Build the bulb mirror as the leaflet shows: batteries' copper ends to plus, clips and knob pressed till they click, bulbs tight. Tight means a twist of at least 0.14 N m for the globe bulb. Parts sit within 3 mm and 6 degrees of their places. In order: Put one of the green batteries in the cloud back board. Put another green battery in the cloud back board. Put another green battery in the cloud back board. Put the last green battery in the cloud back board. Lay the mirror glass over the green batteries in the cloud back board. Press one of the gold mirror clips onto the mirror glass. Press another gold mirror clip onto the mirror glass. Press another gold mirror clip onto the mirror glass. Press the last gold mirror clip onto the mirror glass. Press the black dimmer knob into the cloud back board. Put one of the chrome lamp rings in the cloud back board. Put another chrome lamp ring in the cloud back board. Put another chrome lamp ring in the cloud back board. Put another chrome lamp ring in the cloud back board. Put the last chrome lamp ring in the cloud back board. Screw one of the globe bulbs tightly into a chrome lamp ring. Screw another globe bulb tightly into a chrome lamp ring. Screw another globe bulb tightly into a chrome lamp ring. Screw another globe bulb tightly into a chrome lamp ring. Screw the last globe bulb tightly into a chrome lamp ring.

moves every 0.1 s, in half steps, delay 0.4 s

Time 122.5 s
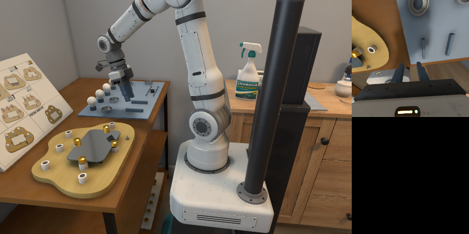C528 R452599483527596494519501598034e505498440

R532502636
R529502635
R531502635
R529508629
R523538599
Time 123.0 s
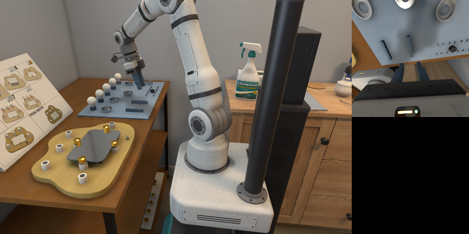C528 R460598517527596494519501598034e500503456

R514566564
R506570530
R500552511
R498528501
hold
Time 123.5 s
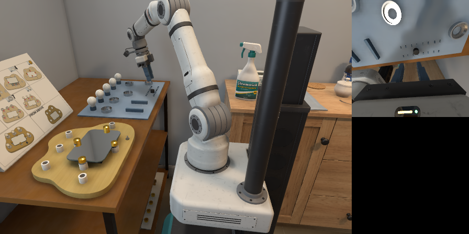C528 R468601548527596494519501598034e497514476

hold
hold
hold
R499512498
R497524499
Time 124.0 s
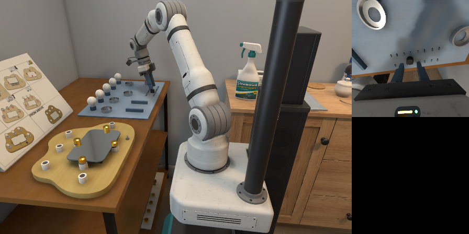C528 R468613552527596494519500598034e495518481

R497528499
R498524501
hold
R500506500
hold
R500500500501500502466
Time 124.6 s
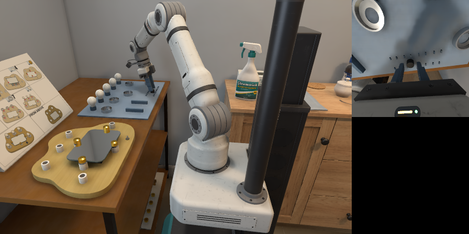C528 R468616552527596495519500598034e495519482

hold
hold
hold
hold
hold
hold
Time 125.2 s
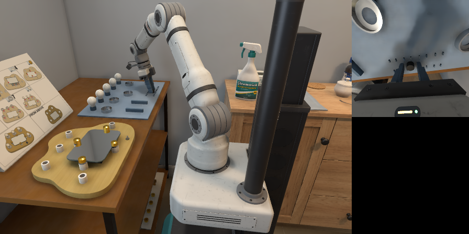C528 R468618552526596495519500598029e494520482

hold
R502478499
R501452497
R499418492
R497402477499498498500
R492422436
R490456394500496500500
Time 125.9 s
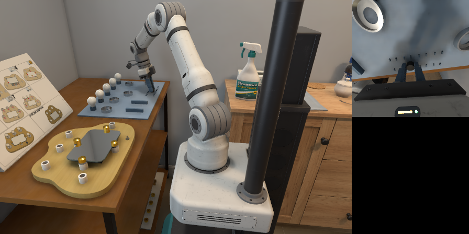C528 R468615552526596495519500598021e495519482

R487484367
R486494360500496500500
R486500358
R486502358497498499500
R486502360497498499500
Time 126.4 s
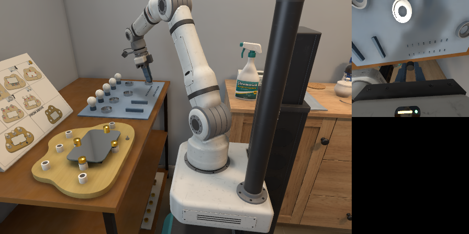C528 R466598536527596496517499599021e499509469

R486502360497496499500
R486500360498496501500
R486500358498496501500
R484500359
R484500361497498499500
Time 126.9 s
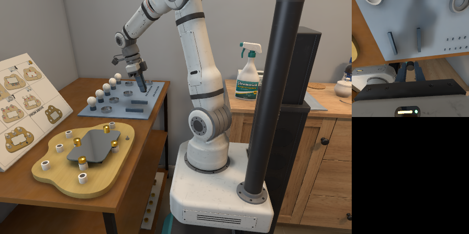C528 R463598501528596497514499599021e506499447

R484500361498496501500
R484500361498496501500
R486500358
R486504365497498499500
R488522384
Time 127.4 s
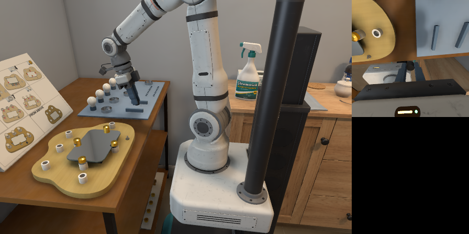C528 R460598466528596498511499599021e515495431

R489540413497498499500
R492548451
R496544480
R498528496
hold
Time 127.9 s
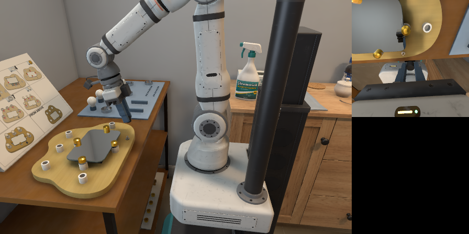C528 R457601433528596499508499600021e519494425

hold
hold
R499502503
R499506503
R501512502
R501514502
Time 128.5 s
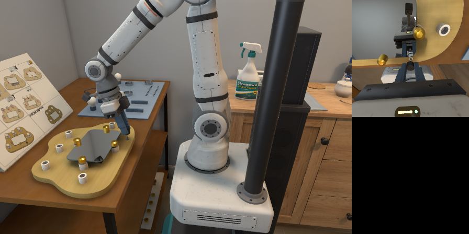C528 R456608429528596498508500600021e514495425

R501516502
R500516500
R500518500
R502518499501500502500
R502518499
